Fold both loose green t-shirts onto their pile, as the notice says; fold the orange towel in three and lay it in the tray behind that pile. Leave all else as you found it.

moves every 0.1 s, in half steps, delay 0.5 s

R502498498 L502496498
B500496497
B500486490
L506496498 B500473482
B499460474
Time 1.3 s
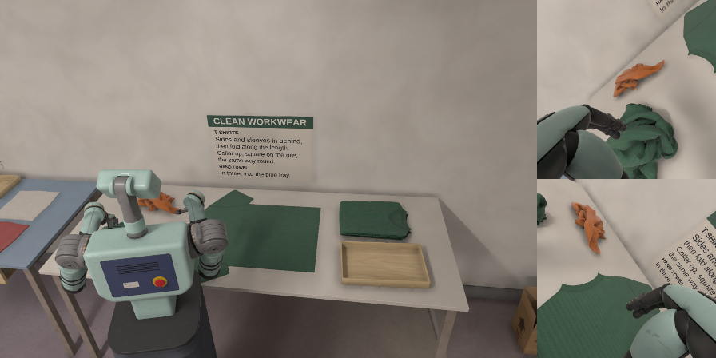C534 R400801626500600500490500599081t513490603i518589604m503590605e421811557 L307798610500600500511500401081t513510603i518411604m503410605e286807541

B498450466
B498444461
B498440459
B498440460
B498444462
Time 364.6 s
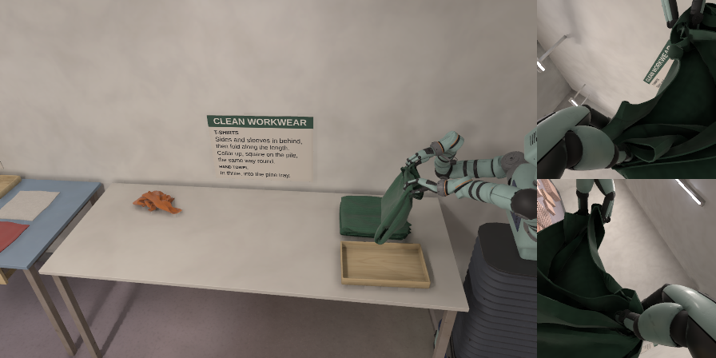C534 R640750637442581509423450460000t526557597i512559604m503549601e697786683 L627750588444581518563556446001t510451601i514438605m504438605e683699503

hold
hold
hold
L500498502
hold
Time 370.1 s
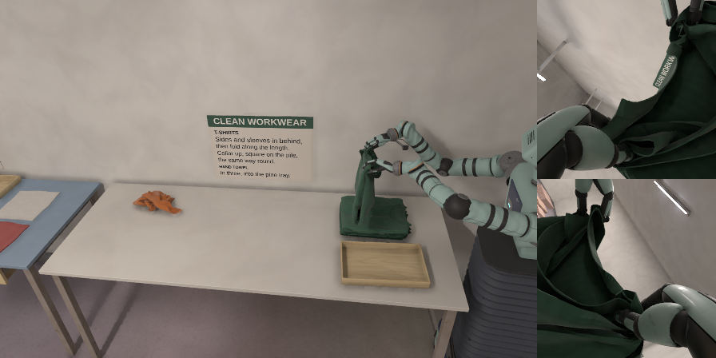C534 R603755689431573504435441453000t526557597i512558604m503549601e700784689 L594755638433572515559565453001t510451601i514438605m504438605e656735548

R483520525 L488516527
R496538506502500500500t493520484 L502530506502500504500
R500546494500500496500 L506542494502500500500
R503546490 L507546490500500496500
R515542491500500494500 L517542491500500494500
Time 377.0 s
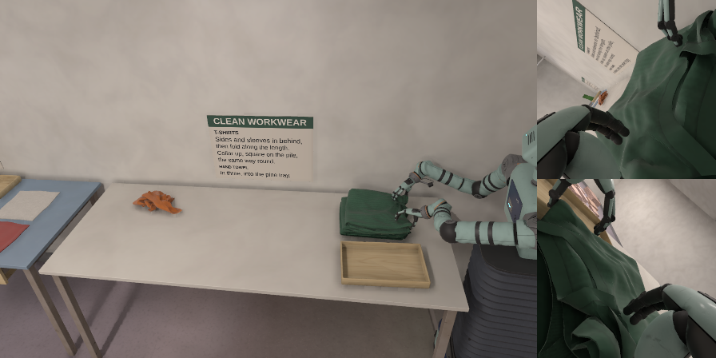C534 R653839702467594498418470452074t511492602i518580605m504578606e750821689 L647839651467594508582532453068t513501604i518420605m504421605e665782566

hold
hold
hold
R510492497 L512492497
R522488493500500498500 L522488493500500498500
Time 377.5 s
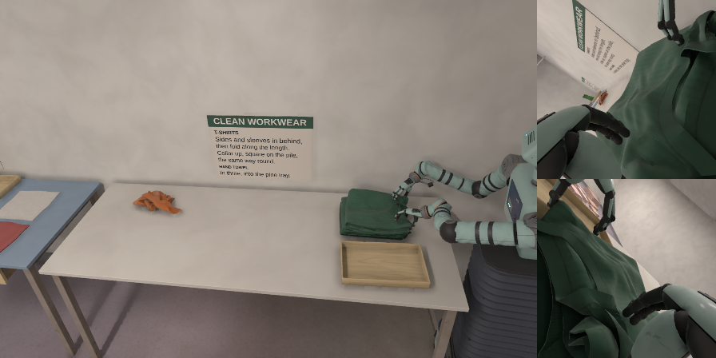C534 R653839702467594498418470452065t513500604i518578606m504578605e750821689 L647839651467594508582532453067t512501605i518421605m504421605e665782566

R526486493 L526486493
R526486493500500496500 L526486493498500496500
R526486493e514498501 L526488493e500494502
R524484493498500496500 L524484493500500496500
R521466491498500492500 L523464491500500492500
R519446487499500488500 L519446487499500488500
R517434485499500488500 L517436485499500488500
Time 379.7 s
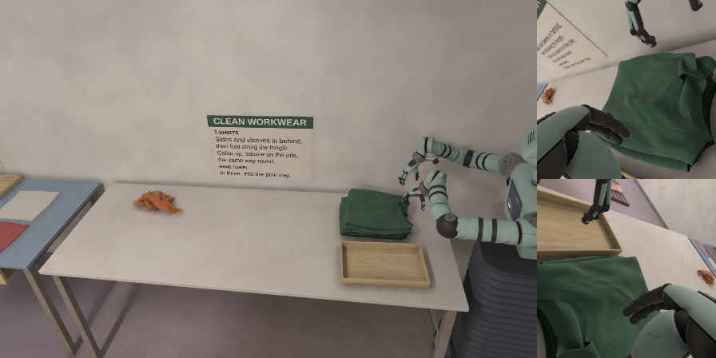C534 R658802688513599504405513473065t513500604i518578606m504578605e737786713 L651802639509599491572487431067t512500605i518421605m504421605e654762552

hold
R498498496 L500498496
L502498496
hold
hold
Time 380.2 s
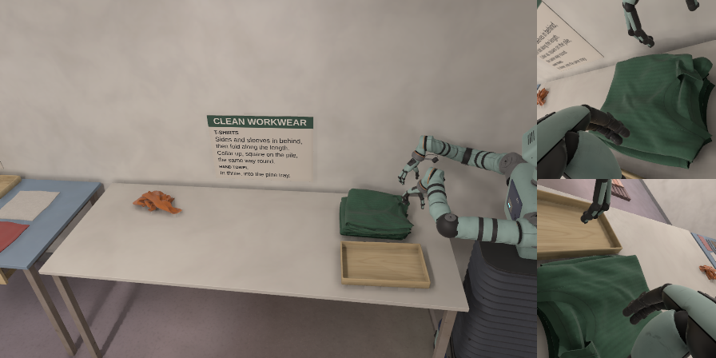C534 R659802688513599504405514473065t513500604i518578606m504578605e737786713 L651802639510599491571486431067t512500605i518421605m504421605e654762552

hold
B500505500
B499513501
L500496492500500500500 B498522501
B497532502
B496541502
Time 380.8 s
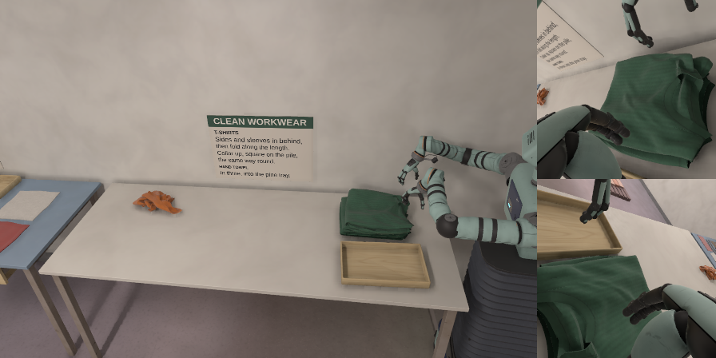C534 R658802688513599504405514473065t513500604i518578606m504578605e737786713 L651802638510599491571486431067t512500605i518421605m504421605e654762552

L501496490 B495548503
B495554503
B495559503
B494563504
B493566504
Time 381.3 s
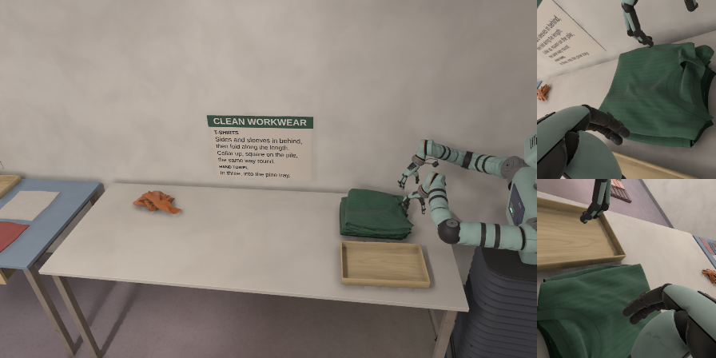C534 R655802674513599504405514472065t513500604i518578606m504578605e734786699 L648802624510599490572486432067t512500605i518421605m504421605e652762537

B494568504
B494568504
B494566504
B494563504
B494559503
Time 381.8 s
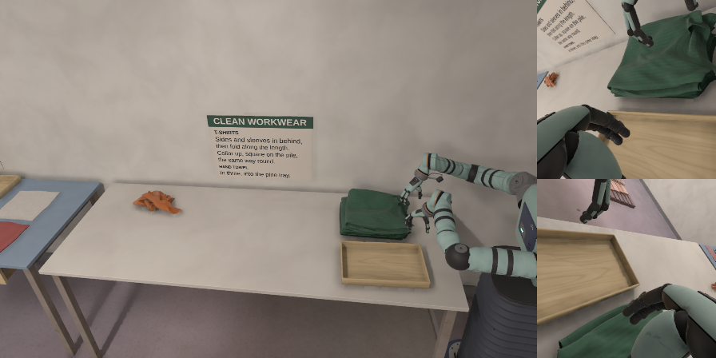C534 R650802643513599504405514471065t513500604i518578606m504578605e729786673 L643802594510599490573486433067t512500605i518421605m504421605e649762511

R504498502 B495554503
B495548503
B496540502
B497532502
B498523502
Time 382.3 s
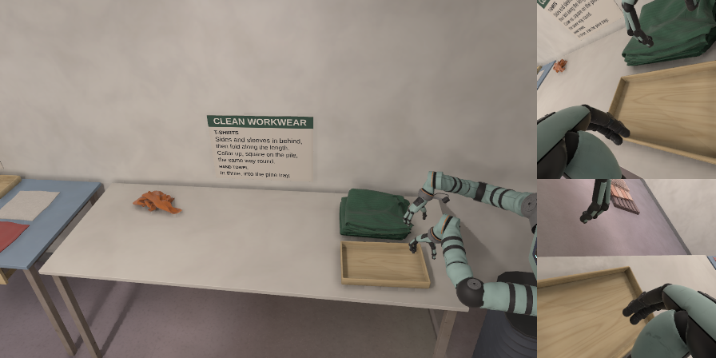C534 R643802602513599505406514469065t513500604i518578606m504578605e722786630 L637802552510599491574486434067t512500605i518421605m504421605e644762467

B499514501
B499506498
B499503491
B498507480
B497512467
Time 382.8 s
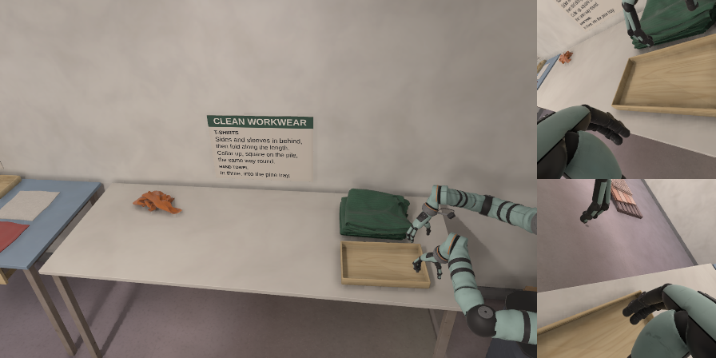C534 R640801581513599505406514469065t513500604i518578606m504578605e719786612 L635802531510599491574486434067t512500605i518421605m504421605e642762448

B496517456
B495521446
B494525437
B494527431
B494529427
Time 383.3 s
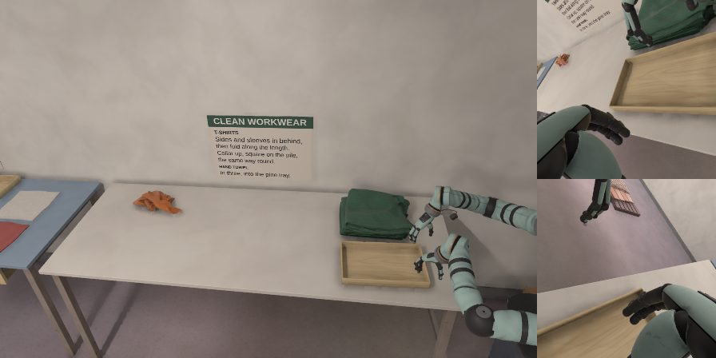C534 R645802583513599504405514473065t513500604i518578606m504578605e722786607 L637802533510599490571486431067t512500605i518421605m504421605e641762445

B494530425
B494529426
B494528429
B495526434
B495524440
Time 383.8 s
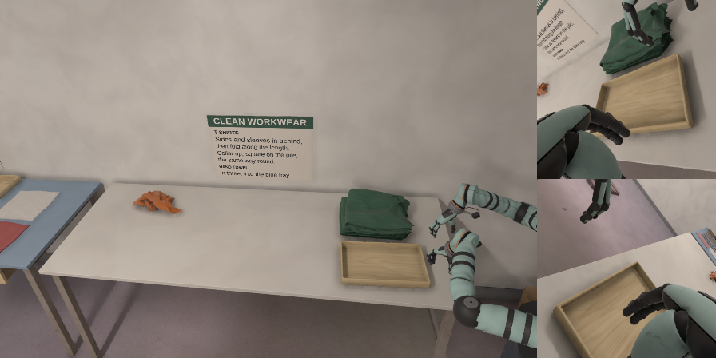C534 R673802588514599501401514498065t513500604i518578606m504578605e756786591 L653802542507599488551486415067t512500605i518421605m504421605e634762457

B495520449
B496516460
B498511472
B499506484
B500503493
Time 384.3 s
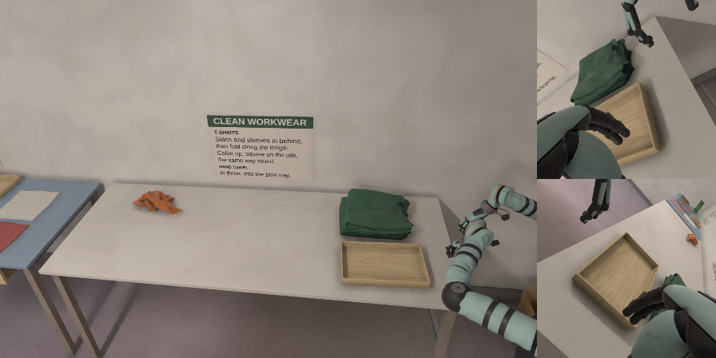C534 R702802586513599497404514524065t513500604i518578606m504578605e783786569 L671802547504599487527486405067t512500605i518421605m504421605e631762471

B504507494
B510515489
B515523481
B519531475
B524538469
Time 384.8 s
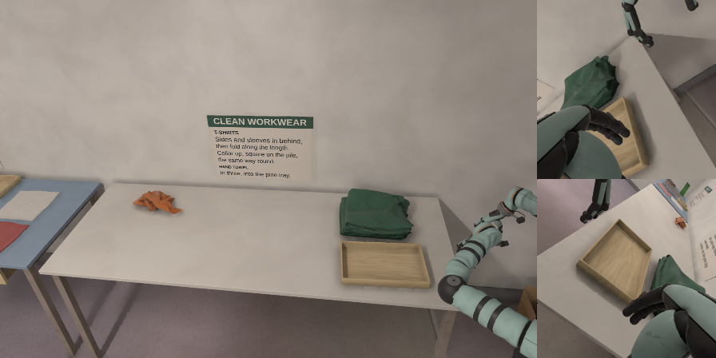C534 R712802584513599496407514533065t513500604i518578606m504578605e791786559 L677802548503599486518486403067t512500605i518421605m504421605e631762476

B529544464
B532548459
B534552456
B536555454
B538556453
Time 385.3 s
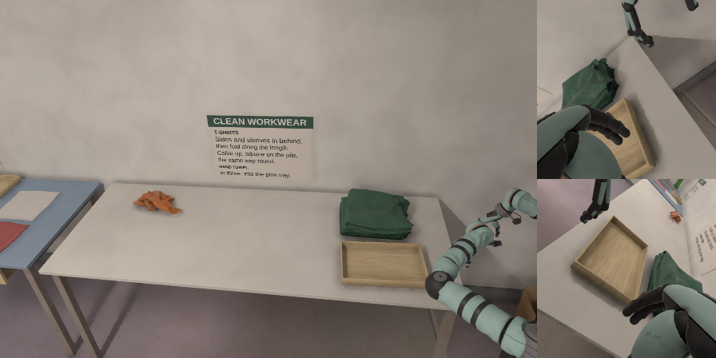C534 R708802583513599495409514539065t513500604i518578606m504578605e785786554 L671802550502599486512486402067t512500605i518421605m504421605e620762479

B538556453
B536555454
B535552455
B533548458
B529544463
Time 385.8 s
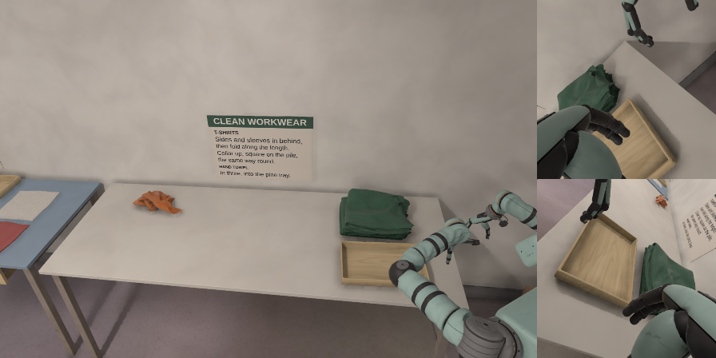C534 R697802582512599493418514555065t513500604i518578606m504578605e766786538 L654802556499599486494486401067t512500605i518421605m504421605e590762497

B524539468
B520532474
B516524480
B510516486
B505508493
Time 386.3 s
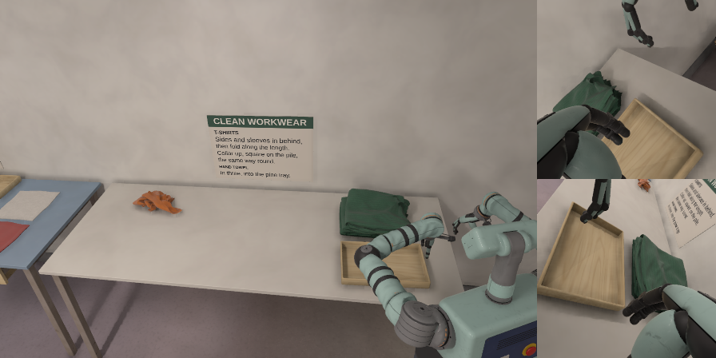C534 R686802584511599491428514568065t513500604i518578606m504578605e748786528 L640802565497599487477486404067t512500605i518421605m504421605e568762517

B502503499
B502504500
B503509500
B505514500
B507518500
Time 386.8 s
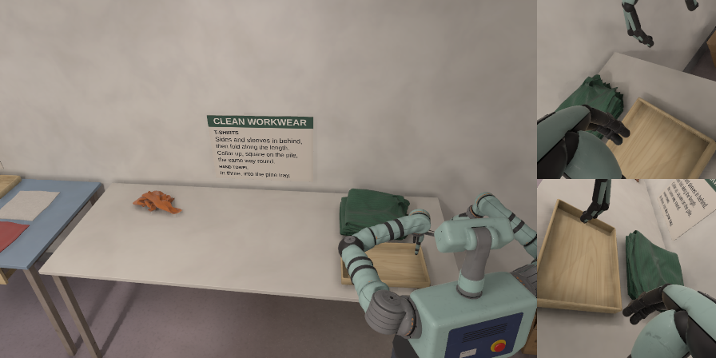C534 R681802584510599490433514572065t513500604i518578606m504578605e740786525 L634802569496599487471486405067t512500605i518421605m504421605e559762526

B509522499
B511526498
B512531498
B514535499
B516538499
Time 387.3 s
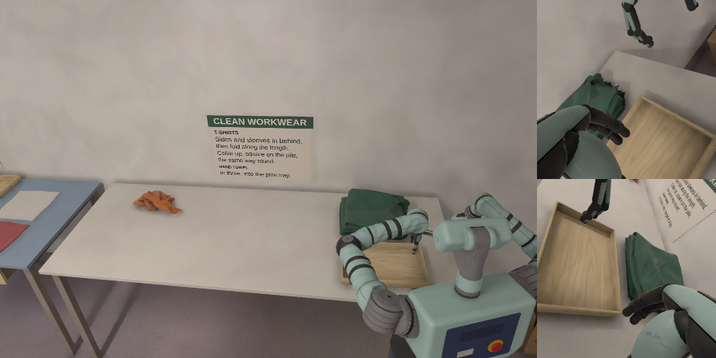C534 R676802585510599490432514572065t513500604i518578606m504578605e734786526 L628802570496599487471486405067t512500605i518421605m504421605e552762527

B517542498
B518545498
B520548498
B521552498
B522555498
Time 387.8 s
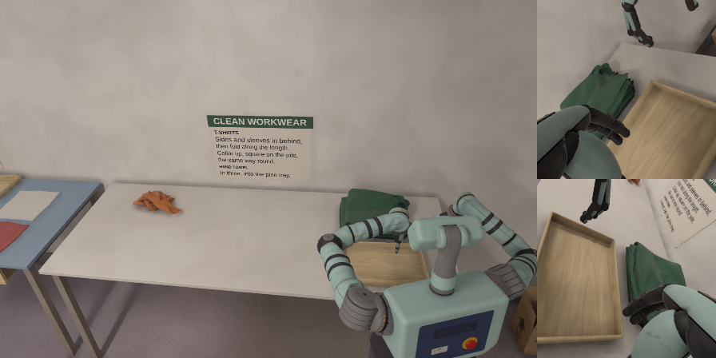C534 R661802588509599490433514573065t513500604i518578606m504578605e720786528 L613802572496599487470486405067t512500605i518421605m504421605e539762530

B523557498
B524559497
B525561497
B526564497
B526565497
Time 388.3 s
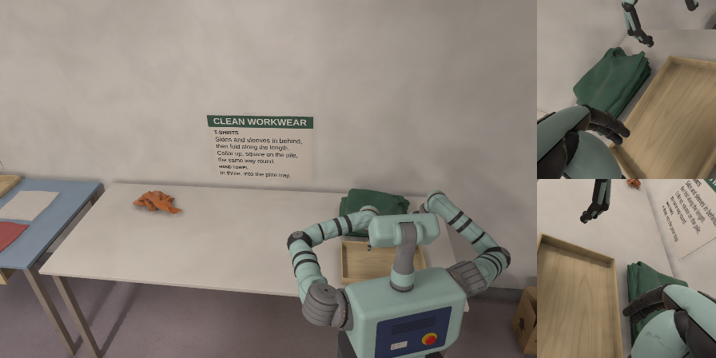C534 R630802593509599490434514573065t513500604i518578606m504578605e687786533 L582802578496599487470486406067t512500605i518421605m504421605e506762536

B527566498
B527567498
B528568497
B528569497
B528569497
